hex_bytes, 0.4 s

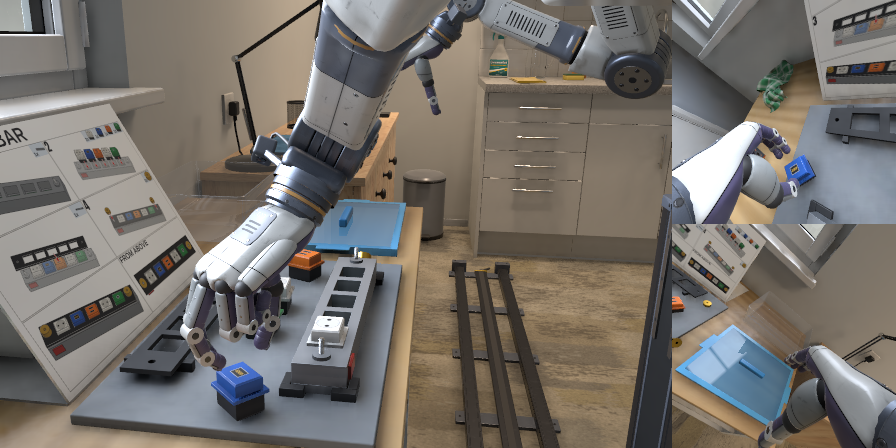R 133 132 1226, 0 100 0, -99 0 14, 96, tips 15 -12 123, 21 106 124, 4 106 125, -13 107 122, -28 104 102. L -93 286 552, 0 100 0, 79 0 61, 37, tips 16 -22 124, 23 -74 125, 6 -74 125, -10 -40 65, -21 -39 59. Base. Camera 368, 0 28 96, 100 0 0

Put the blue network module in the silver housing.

8008008008008008000008008008008008008008008008008008008008008008007FB7FD92F7FD7FA7E19567F582A80E8007FC8068007F680D800800800800800800800800800
